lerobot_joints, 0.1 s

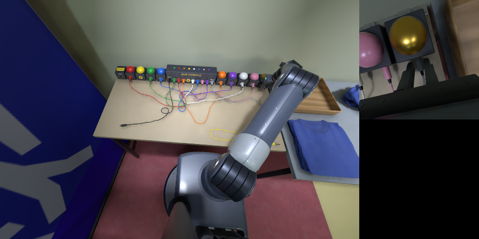R joints 34 76 34 14 55 -40, 677 -361 39, 34 1 -94, 0 -100 -1, 22. Torso joints 498. Base. Head 5 62. Camera 6 158 729, 47 4 -88, 9 -100 0
{"j1.pos": 33.9, "j2.pos": 76.2, "j3.pos": 33.9, "j4.pos": 13.8, "j5.pos": 54.5, "j6.pos": -40.5, "grip.pos": 20, "t1.pos": 498.1, "forward.pos": 0.0, "left.pos": 0.0, "turn_left.pos": 0.0, "pan.pos": 5.0, "tilt.pos": 61.9}

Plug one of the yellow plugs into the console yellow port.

{"j1.pos": 33.9, "j2.pos": 75.6, "j3.pos": 34.5, "j4.pos": 13.8, "j5.pos": 54.4, "j6.pos": -40.2, "grip.pos": 20, "t1.pos": 498.2, "forward.pos": -0.1, "left.pos": 0.0, "turn_left.pos": 0.0, "pan.pos": 5.0, "tilt.pos": 61.9}
